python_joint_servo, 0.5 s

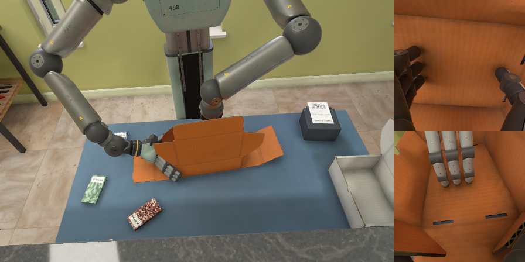R joints 37 56 -79 90 -26 35 120, 432 -117 33, 4 92 -39, 100 -6 -5, 126, tips 0 -103 125, 23 102 128, 0 102 129, -23 103 129. L joints 81 10 -114 94 -65 -11 83, 431 8 19, 0 -1 -100, 1 100 -1, 101, tips 0 61 144, 23 -58 147, 0 -58 147, -23 -58 146. Torso joints 803. Base. Camera 1023 -93 858, -64 5 -77, 15 99 -6
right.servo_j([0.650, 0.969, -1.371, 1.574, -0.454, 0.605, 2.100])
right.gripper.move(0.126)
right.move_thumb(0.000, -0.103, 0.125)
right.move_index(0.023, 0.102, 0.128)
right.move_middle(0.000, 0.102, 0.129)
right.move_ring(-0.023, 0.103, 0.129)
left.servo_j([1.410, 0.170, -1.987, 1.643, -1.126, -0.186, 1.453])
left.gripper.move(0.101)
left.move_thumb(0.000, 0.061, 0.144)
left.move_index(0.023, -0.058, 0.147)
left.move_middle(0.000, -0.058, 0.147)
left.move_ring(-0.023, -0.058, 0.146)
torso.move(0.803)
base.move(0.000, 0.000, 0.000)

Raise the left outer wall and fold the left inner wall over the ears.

right.servo_j([0.661, 0.961, -1.372, 1.569, -0.465, 0.608, 2.101])
right.move_thumb(0.000, -0.100, 0.128)
right.move_index(0.023, 0.098, 0.132)
right.move_middle(0.000, 0.095, 0.134)
right.move_ring(-0.023, 0.095, 0.133)
left.servo_j([1.385, 0.168, -2.003, 1.616, -1.096, -0.194, 1.427])
left.gripper.move(0.086)
left.move_thumb(0.000, 0.050, 0.147)
left.move_index(0.023, -0.059, 0.147)
left.move_middle(0.000, -0.061, 0.147)
left.move_ring(-0.023, -0.055, 0.147)
torso.move(0.802)
